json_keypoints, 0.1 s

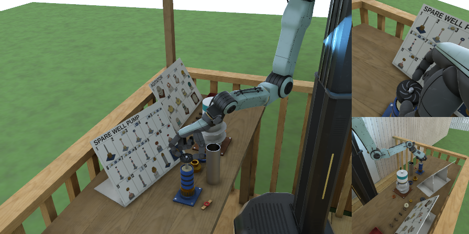R 538 378 194, 10 38 -92, 98 -20 3, 28, tips 22 24 129, 22 89 131, 8 54 76, -14 51 68. Base. Camera 474 1443 994, 8 -86 -50, -100 -7 -4
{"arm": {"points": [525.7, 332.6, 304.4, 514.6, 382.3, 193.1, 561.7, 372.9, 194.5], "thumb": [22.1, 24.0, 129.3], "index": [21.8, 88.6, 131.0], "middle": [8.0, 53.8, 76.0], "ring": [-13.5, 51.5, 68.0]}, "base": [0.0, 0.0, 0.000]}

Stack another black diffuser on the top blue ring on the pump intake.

{"arm": {"points": [525.3, 332.5, 302.1, 521.6, 380.7, 191.0, 553.9, 374.2, 192.0], "thumb": [22.1, 31.9, 126.5], "index": [23.0, 79.6, 127.8], "middle": [8.0, 53.8, 75.9], "ring": [-13.5, 50.9, 68.5]}}
